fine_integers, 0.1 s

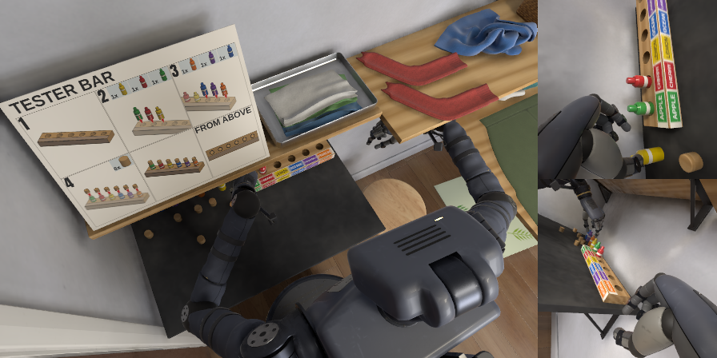R 469 -386 73, 16 50 -85, 52 69 50, 10, tips 15 29 124, 15 65 125, 6 43 74, -10 40 66, -21 39 60. L 549 95 96, 47 33 -82, -58 81 0, 22, tips 15 -21 124, 16 -72 125, 6 -43 74, -10 -40 66, -22 -39 60. Base. Camera 98 219 1085, 38 -20 -90, -47 -88 0
46932,-38640,7256,8927,28830,8509,1013,1535,2888,12420,1548,6485,12523,616,4316,7433,-955,3989,6565,-2110,3931,5987,54855,9504,9636,-7803,24270,2463,2158,1507,-2110,12441,1552,-7227,12515,648,-4309,7423,-1020,-4030,6629,-2169,-3897,5966,0,0,0

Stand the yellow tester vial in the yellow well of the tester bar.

46947,-38634,7254,8928,28831,8511,1017,1533,2940,12419,1545,6396,12506,595,4359,7370,-959,3989,6564,-2091,3932,6000,56016,10385,9124,-7810,24263,2456,2199,1493,-2121,12441,1546,-7185,12509,647,-4315,7439,-1028,-4013,6558,-2091,-3978,5917,16,0,0
